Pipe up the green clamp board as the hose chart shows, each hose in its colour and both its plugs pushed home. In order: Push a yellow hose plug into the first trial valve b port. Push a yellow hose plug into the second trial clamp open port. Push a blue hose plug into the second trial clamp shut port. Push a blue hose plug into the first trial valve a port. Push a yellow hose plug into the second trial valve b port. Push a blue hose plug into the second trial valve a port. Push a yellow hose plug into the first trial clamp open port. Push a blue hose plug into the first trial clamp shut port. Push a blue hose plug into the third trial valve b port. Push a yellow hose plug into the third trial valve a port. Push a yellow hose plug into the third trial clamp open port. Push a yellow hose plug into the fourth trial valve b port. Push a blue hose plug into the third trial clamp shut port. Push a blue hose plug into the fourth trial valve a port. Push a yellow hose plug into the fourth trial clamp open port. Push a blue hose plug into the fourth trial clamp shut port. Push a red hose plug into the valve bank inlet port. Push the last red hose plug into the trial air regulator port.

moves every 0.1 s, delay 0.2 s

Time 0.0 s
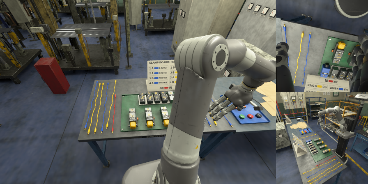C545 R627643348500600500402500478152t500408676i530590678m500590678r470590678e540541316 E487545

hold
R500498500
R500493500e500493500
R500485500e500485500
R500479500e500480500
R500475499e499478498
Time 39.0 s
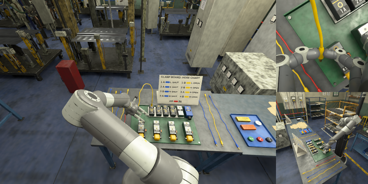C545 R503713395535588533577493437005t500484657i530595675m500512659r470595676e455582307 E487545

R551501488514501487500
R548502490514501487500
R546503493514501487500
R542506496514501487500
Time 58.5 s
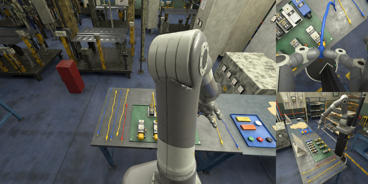C545 R597666362532593520569492428005t500483658i530600674m500512660r470601673e516535304 E487545

R456527518507505492500
R455528512508504491500t500518487i500498501m500471478r500497501
R455527507509503489500
R456525503509502488500t500519487i500497501m500470477r500498501
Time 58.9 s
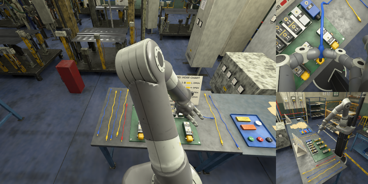C545 R578678370544586525561491421005t500483659i530598674m500512660r470597674e496545311 E487545

R459523499509501488500
R464521496509500488500
R469519494509499488500e438552477
R473517493508498489500e447551473
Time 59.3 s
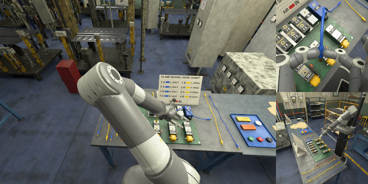C545 R561688370560572535558491419005t500483659i530596675m500512660r470596675e468564307 E487545

R477516493507498490500e455549470
R479516494507498490500e463548470
R477522495508497489500e467553469
R477529497510495487500e472559474
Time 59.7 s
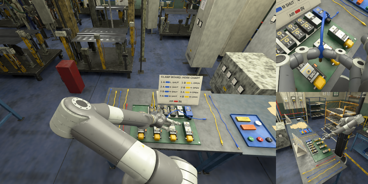C545 R550696368569557544559491419005t500483659i530595675m500511660r470595675e447586295 E487545

R483536502510494488500e481560488
R490540509508493491500e489563497
R496540511505494494500i500499501r500499501e493559497
R500534509502496497500
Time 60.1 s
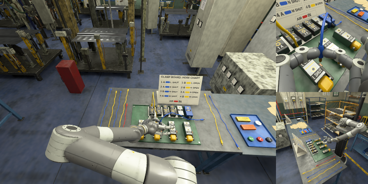C545 R543710369573538557564492423005t500483659i530595675m500511660r470595675e438612289 E487545

R501527505501498499500
R500520503
R500511502
hold
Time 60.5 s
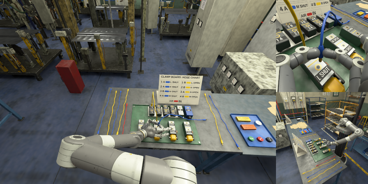C545 R543722372572534560566491425005t500483659i530595676m500511660r470595676e438627289 E487545

R500500500
hold
R500500500
Rm500472479
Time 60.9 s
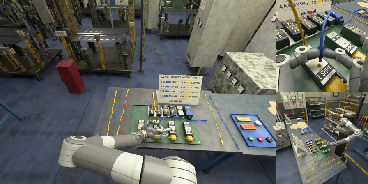C545 R543723372572534560566491426005t500483659i530595676m500511660r470594676e438628290 E487545

R496503498t500517489m500474481
R493506496t500516490m500476483
R496508497t500515490m500477484
R500507500t500514491m500478485
R503506501
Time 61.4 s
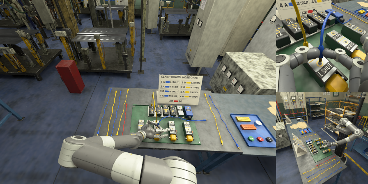C545 R541725371572534560566491426005t500483659i530595676m500511660r470594676e438628290 E487545

R503505501t500513491m500479486
hold
hold
Rt500513492m500480487
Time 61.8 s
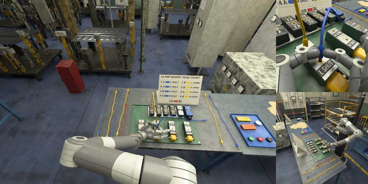C545 R542727371572534560566491425005t500483659i530595676m500511660r470594676e438630290 E487545

R499501499
R497501497
R495501494
R493502492
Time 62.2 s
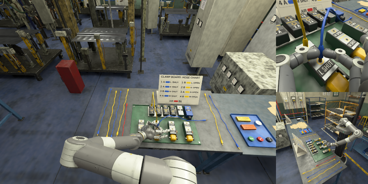C545 R542727371572534560566491425005t500483659i530595676m500511660r470594676e438630290 E487545

R493502491
R493502492
R495502494
R498503497
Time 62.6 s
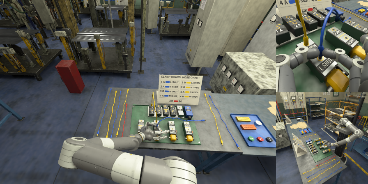C545 R539727369572534560566492426005t500482660i530595676m500511661r470594676e438628288 E487545

R500504499
R502505500
R503505502
R504505502
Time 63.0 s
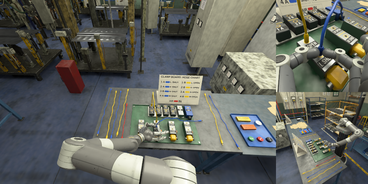C545 R539727368572534561566492426005t500482660i530595676m500511660r470594676e438629288 E487545

R503504501
hold
hold
hold
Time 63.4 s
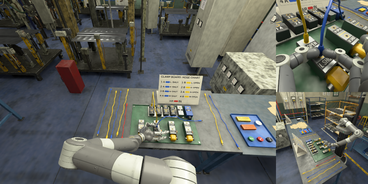C545 R540728369572534560566492426005t500482659i530595676m500511660r470594676e438630289 E487545

hold
hold
R501502500t500509494m500487492
R501501500t500502499m500497499
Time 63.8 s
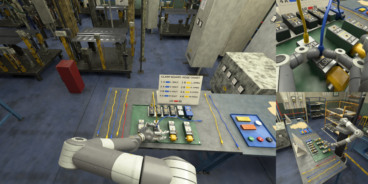C545 R540728369572534560566492426005t500482659i530595676m500511660r470594676e438630289 E487545

R502499501t500499500m500501500
R503496502t500497500m500503500
R506491502t500496500m500504500
R507488503t500494500i500504498m500507500r500504498
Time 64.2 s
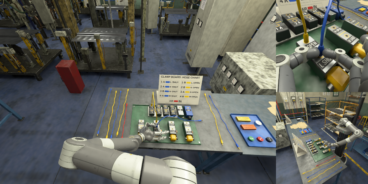C545 R540728369572534560566491426006t500482659i530595676m500512661r470594676e438629289 E487545

R505491502t500491499i500516492m500510499r500516492
Rt500493499i500517491m500507500r500517491
Rt500498499i500516490m500504500r500516490
Ri500513490r500514490
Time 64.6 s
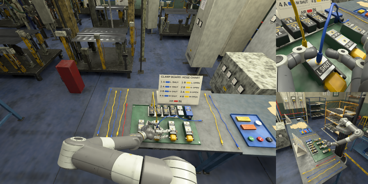C545 R542724370572534560566491426022t500475659i530604672m500520660r470604672e438628288 E487545

Rt500502500i500512490r500512490
Ri500509493r500509493
Rt500505500i500506495m500495500
Rt500505500r500504496
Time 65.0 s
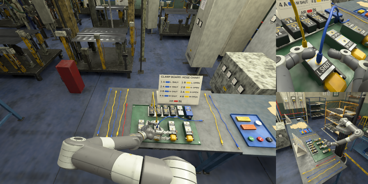C545 R542724370572534560566491426025t500474658i530621660m500522660r470621660e438628289 E487545

Rt500505500m500495500
Rt500504500m500495500
Rt500503500m500495500
Rt500503500m500495500
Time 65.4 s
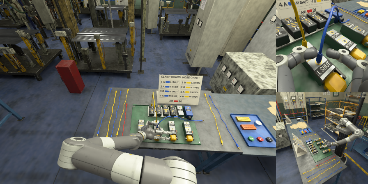C545 R542724370572534560566491426015t500479658i530622660m500517660r470621661e438628288 E487545

Rt500499500m500495500
Rm500495500
Rm500495500
Rt500506497i500502498m500492495r500504497
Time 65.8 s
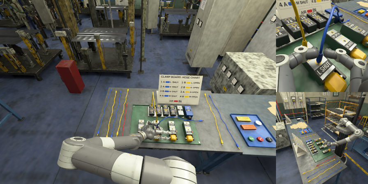C545 R542724370572534560566491426007t500481658i530621660m500511660r470620661e438628288 E487545

Rt500514493i500498501m500484489r500499500
Rt500513494i500494505m500486490r500495504
R500501500t500510495i500493506m500487492r500492506
R499503499t500510495i500494504m500486491r500492506
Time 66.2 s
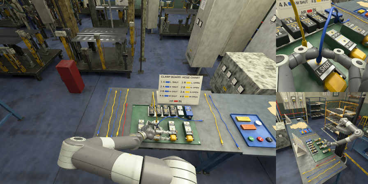C545 R542724370572534560566491426002t500483657i530618663m500508659r470620661e438628288 E487545

R499506499i500495503m500485491r500492506
R499507500t500512494i500495503m500482489r500492505
R500508500t500514492i500493504m500479486r500492505
R500510500t500516491i500493504m500477484r500494504
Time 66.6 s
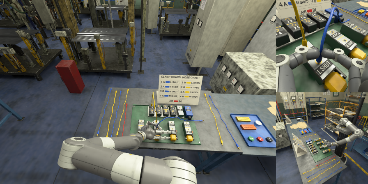C545 R542725370572534560566492425002t500483657i530609669m500508659r470611668e438629289 E487545

R501510501t500518490i500493504m500474482r500494504
R500510500t500519488i500494503m500472479r500496502
Rt500519489r500499500
Ri500497501r500500499
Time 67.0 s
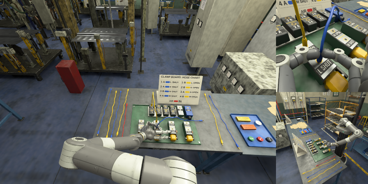C545 R542726371572534560566492425001t500484657i530602673m500509659r470603673e438630290 E487545

Ri500497501m500472480r500498501
Ri500496501r500496502
Ri500497501r500495502
Rt500518489r500497501
